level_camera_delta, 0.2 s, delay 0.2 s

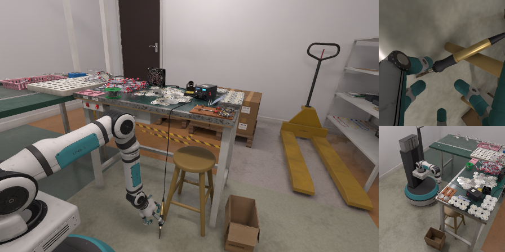R -153 910 799, 27 89 37, 96 -25 -10, 77, tips 0 -35 147, 108 -35 132, 17 23 146, -45 61 146, -33 -11 147. Base. Camera 1047, 2 39 92, 100 -6 0

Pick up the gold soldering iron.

R503500507518528506501t500499501i500500500m500500500r500500500l500500500 B500500500
